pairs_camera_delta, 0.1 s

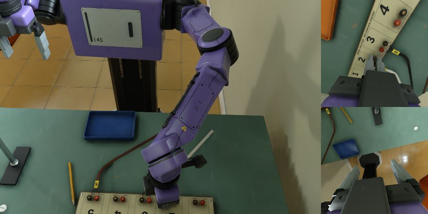R -354 -144 748, 1 67 74, -99 -7 7, 94. L 8 236 713, 0 67 74, -22 -72 66, 11. Base. Camera 722, -1 -67 -74

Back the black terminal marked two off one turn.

R: position x=+0 y=+0 z=+0 | L: position x=+5 y=+4 z=-5 rotation rx=-0.3 ry=-26.3 rz=-28.8 grip=-11 | base forward=+0 left=+0 turn_left=+0.0
